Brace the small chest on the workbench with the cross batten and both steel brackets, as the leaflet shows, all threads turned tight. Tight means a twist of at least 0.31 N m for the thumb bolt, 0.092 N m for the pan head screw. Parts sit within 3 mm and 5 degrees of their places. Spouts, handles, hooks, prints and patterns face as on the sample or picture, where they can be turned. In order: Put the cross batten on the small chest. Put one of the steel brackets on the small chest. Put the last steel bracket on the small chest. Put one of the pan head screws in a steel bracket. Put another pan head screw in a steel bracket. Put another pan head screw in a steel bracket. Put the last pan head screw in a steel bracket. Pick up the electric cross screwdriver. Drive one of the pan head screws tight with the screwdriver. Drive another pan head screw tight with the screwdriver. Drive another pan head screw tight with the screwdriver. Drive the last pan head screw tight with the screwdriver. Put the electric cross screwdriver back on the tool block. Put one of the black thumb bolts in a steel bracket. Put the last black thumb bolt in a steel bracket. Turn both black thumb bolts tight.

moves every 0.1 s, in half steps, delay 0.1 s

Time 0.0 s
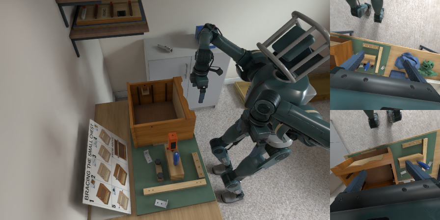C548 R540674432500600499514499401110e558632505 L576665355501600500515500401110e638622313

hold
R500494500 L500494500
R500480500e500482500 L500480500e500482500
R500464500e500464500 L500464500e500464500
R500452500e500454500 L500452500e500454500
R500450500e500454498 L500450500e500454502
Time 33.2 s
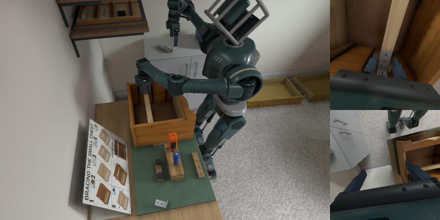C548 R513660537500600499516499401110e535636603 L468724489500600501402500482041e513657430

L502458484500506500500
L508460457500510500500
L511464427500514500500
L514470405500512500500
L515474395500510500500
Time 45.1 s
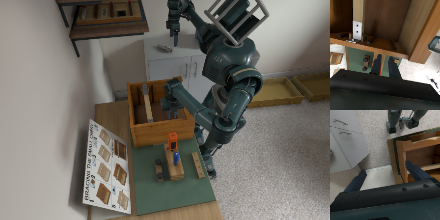C548 R513660537501600499516499401110e535636603 L511706418500600501598500518021e554648355

L584544438
L576554439
L572564443
L563576448
L554588456
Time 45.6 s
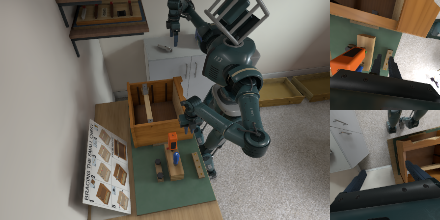C548 R513660537500600499516499401110e535636603 L533719403500600502598499518021e583654346

L541598467
L529600475
L518590486
L509576493
L502554498
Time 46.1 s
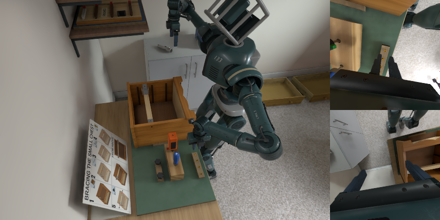C548 R513660537500600499516499401110e535636603 L543743395501600502598499518021e593659346

L500536500
L500520502
L500510500
hold
hold
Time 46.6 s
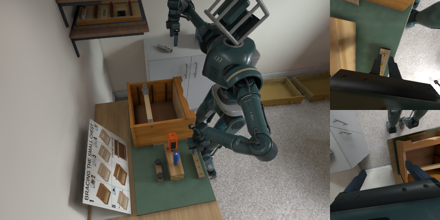C548 R513660537500600499516499401110e535636603 L544752395501600502598499518021e589661346

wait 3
L498510500
L498520502
L498524502
L500522500
L500516500e484500502
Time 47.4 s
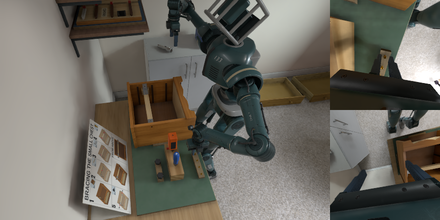C548 R513660537500600499516499401110e535636603 L543755395501600502598499518021e587662346

L500510500e490498501
hold
L500500500498500500500
hold
L500500500
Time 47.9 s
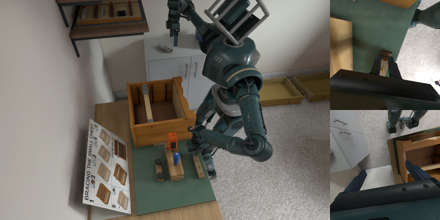C548 R513660537500600499516499401110e535636603 L543758395501600501598499518021e585662346

L500500500500500500488
hold
hold
hold
L500500500500500500497
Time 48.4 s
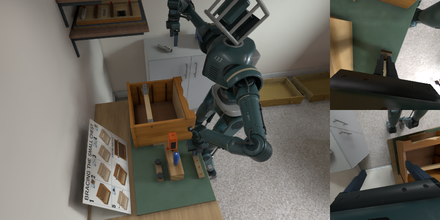C548 R513660537500600499516499401110e535636603 L543758395501600501598499518009e584662346

hold
hold
L500488500
L500472500
L500448500
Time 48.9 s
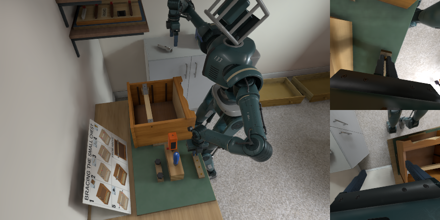C548 R513660537500600499516499401110e535636603 L543757395501600501598499518008e585662346

L498426502
L493406505
L487394510
L478390515
L469392520
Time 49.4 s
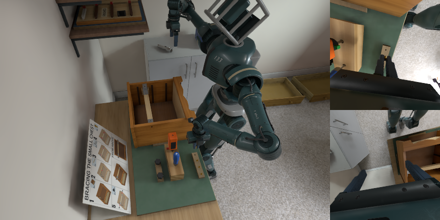C548 R513660537500600499516499401110e535636603 L542736396500600501598500518008e593658346

L456398529
Re500500500 L445408537e423472504
L430422546
L419438552
L412458561
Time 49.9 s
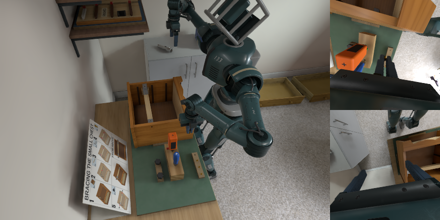C548 R513660537500600499516499401110e535636603 L529711403500600501598499518008e578652347

L409474565
L409484569
L412490574e398482560
L417492580
L423494585
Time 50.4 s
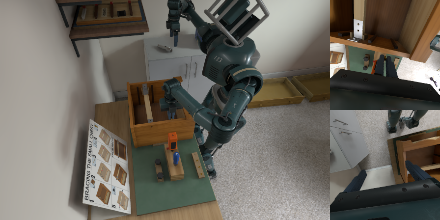C548 R513660537500600500516499401110e535636603 L506704420501600500598499518008e548646359

L428498588
L432502592
L439504597
L445506602
L451508603
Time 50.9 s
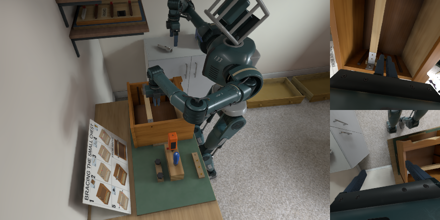C548 R513660537500600500516499401110e535636603 L487704444501600500598499518008e526645381

L454510605
L458512606
L460516606
L460520606
L463526602
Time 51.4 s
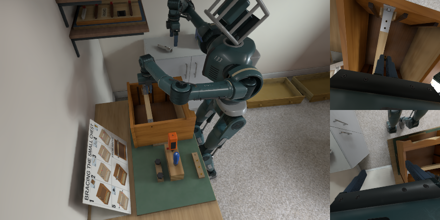C548 R513660537500600500516499401110e535636603 L475706472501600500598499518008e515648409

L467534585
L476540561
L486538532500500502500
L493534509
L496522498
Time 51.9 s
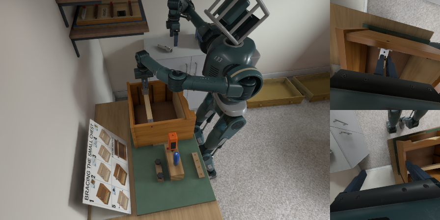C548 R513660537500600499516499401110e535636603 L468715492501600500598499518008e513654433

L498512498
hold
hold
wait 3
L500506500
L500514498500500498500
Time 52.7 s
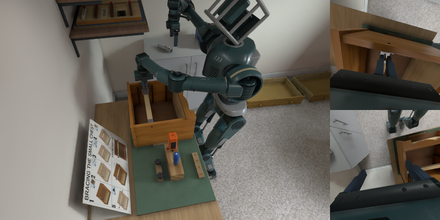C548 R513660537500600499516499401110e535636603 L468718491500600500598500518008e513655433

L500518498
L500514500
L500512500
L500510500
hold
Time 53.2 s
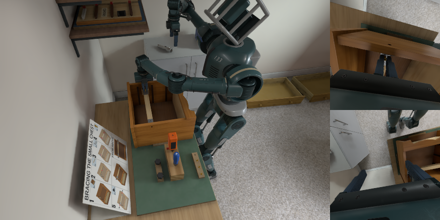C548 R513660537500600499516499401110e535636603 L468721491501600500598499518008e513657433

hold
hold
L500502500
hold
L500504500
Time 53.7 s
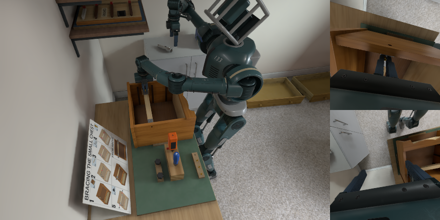C548 R513660537500600499516499401110e535636603 L468722491501600500598499518008e513658433

L500504500
L500504500
hold
hold
L500504500500500500512
hold
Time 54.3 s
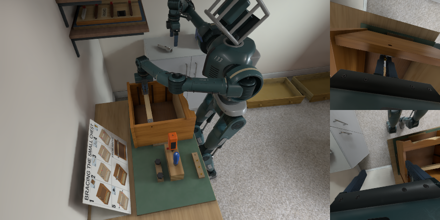C548 R513660537500600499516499401110e535636603 L468723491501600500598499518008e513658433

hold
hold
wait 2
L500488500
L500476500
L502464496
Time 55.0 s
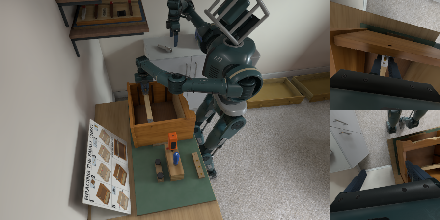C548 R513660537500600499516499401110e535636603 L468722491501600500598499518020e513658433

L508458487
L521454464
L534456440
L543462419e505464396
L550468410
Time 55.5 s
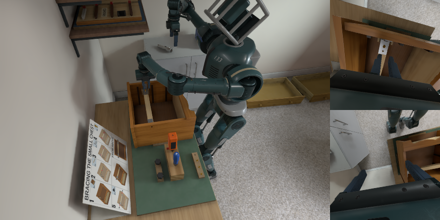C548 R513660537500600499516499401110e535636603 L472712484501600500598499518020e513651422

L552474406
L554476406
L556482406
L556488406
L558494407
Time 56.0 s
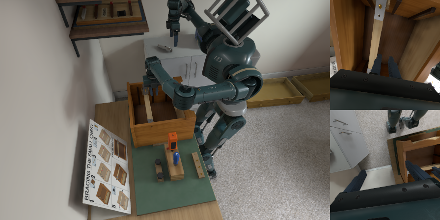C548 R513660537501600499516499401110e535636603 L486704460501600500598499518020e519645394

L562498407
L564502407
L564506409
L566510410e581502420
L566514412
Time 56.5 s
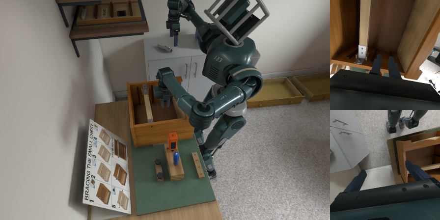C548 R513660537501600499516499401110e535636603 L502704436501600500598499518020e535645369

L567518414
L567522416
L569524416
L569528418500500500500
L567534420
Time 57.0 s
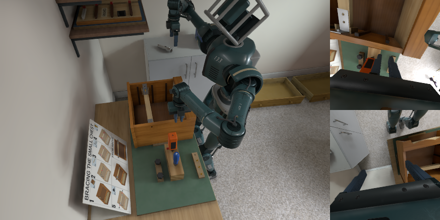C548 R513660537501600499516499401110e535636603 L520709414501600501598499518020e561649352

L564542421
L562552427
L557562433
L550574440
L541582447
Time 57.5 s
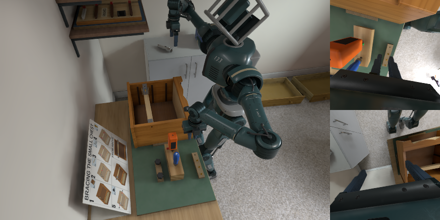C548 R513660537501600499516499401110e535636603 L536721394500600501598499518020e593656346

L531592460500500500500
L524596471
L514586484
L505570493
L500550498
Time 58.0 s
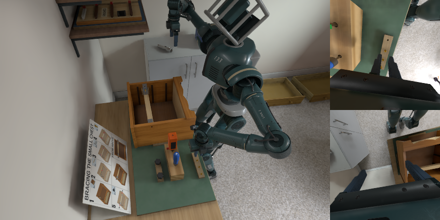C548 R513660537500600499516499401110e535636603 L544744385500600501598499518020e601657347

L500532500
L500518500
L500508500
L500502500
hold
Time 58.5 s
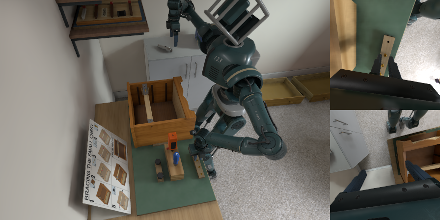C548 R513660537500600499516499401110e535636603 L545752385500600501598499518020e597659346

L500500500
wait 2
L500510500
L502520500
L502524500
L500522500
L500516500
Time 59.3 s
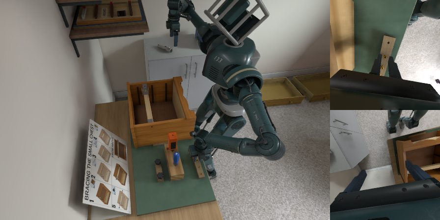C548 R513660537500600499516499401110e535636603 L545755385500600501598499518020e595660346

L500510500
hold
hold
hold
L500500500500500500488
hold
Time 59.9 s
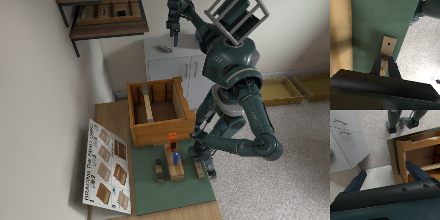C548 R513660537500600499516499401110e535636603 L545758385500600501598499518020e593661346

hold
hold
hold
hold
L500488500
L500472500
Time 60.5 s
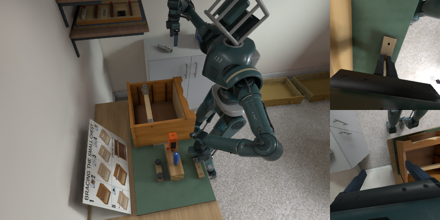C548 R513660537500600499516499401110e535636603 L545758385500600501598499518008e593661346

L500446502
L498424502
L491404507
L484394512
L477390521
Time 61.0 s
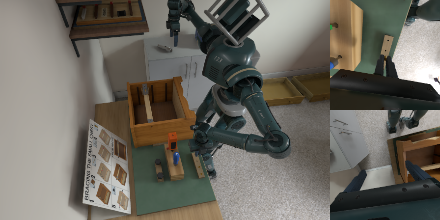C548 R513660537500600499516499401110e535636603 L543739386500600501598500518008e601657347

L468394528
L455404539
Re500500500 L443414549e414482495
L432430560
L421442567500500500500
